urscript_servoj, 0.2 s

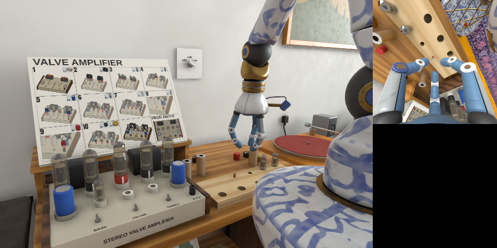R joints -8 9 -12 137 5 33 -122, 382 -14 930, 0 1 -100, -41 91 1, 28, tips 0 -22 147, 19 11 146, -19 11 147. Torso joints 547. Base. Camera -84 456 1151, 84 -48 -25, -49 -87 1
servoj([-0.1446, 0.1617, -0.2144, 2.3885, 0.0878, 0.5754, -2.1327])
rq_move(204)
set_thumb([0.000, -0.022, 0.147])
set_index([0.019, 0.011, 0.146])
set_middle([-0.019, 0.011, 0.147])
set_torso([0.547])
set_base([0.000, 0.000, 0.0000])

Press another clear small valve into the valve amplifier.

servoj([-0.0143, 0.2246, -0.2340, 2.3357, 0.0985, 0.5643, -2.3029])
set_index([0.019, 0.011, 0.147])
set_middle([-0.019, 0.011, 0.146])
